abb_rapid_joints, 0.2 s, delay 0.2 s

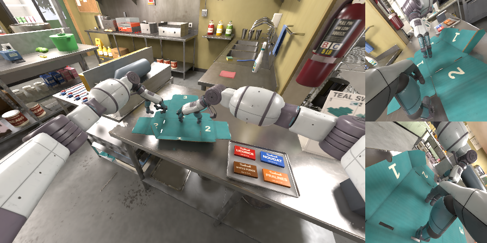R joints 96 39 -81 91 82 -47 -35, 800 -43 25, 28 -3 -96, 19 98 3, 82, tips 21 6 154, 30 109 155, 6 109 154. L joints 91 26 -59 48 101 -81 -78, 884 168 11, -1 -7 -100, 2 100 -7, 25, tips 24 -27 133, 25 -89 135, 9 -54 93. Torso joints 473. Base. Head 0 42. Camera 201 0 551, 74 0 -67, 0 -100 0
T_ROB_R: MoveAbsJ [95.5,38.5,-81.3,91.5,82.3,-46.6,-35.0], vmax, fine, tool0;
T_ROB_R: g_MoveTo 82.3;
T_ROB_R: Set_thumb [21.5,6.1,153.7];
T_ROB_R: Set_index [29.9,108.9,155.1];
T_ROB_R: Set_middle [6.0,108.7,154.3];
T_ROB_L: MoveAbsJ [91.2,26.0,-59.3,48.4,101.4,-81.0,-77.5], vmax, fine, tool0;
T_ROB_L: g_MoveTo 24.7;
T_ROB_L: Set_thumb [23.8,-26.7,133.1];
T_ROB_L: Set_index [24.8,-89.2,134.9];
T_ROB_L: Set_middle [8.7,-54.4,93.2];
Set_torso [472.5];
Set_base [0.0,0.0,0.0];
Set_head [0.1,42.0];

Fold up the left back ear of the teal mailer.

T_ROB_R: MoveAbsJ [95.0,38.3,-81.4,90.7,82.9,-46.2,-36.4], vmax, fine, tool0;
T_ROB_R: g_MoveTo 79.0;
T_ROB_R: Set_thumb [20.5,8.7,153.9];
T_ROB_R: Set_index [30.0,108.1,154.1];
T_ROB_R: Set_middle [6.0,107.9,154.0];
T_ROB_L: MoveAbsJ [90.5,25.2,-59.2,48.1,100.6,-79.8,-77.2], vmax, fine, tool0;
T_ROB_L: g_MoveTo 24.9;
T_ROB_L: Set_thumb [23.9,-26.3,132.9];
T_ROB_L: Set_index [25.0,-89.3,135.0];
T_ROB_L: Set_middle [8.8,-54.5,93.3];
Set_base [0.0,0.1,0.0];
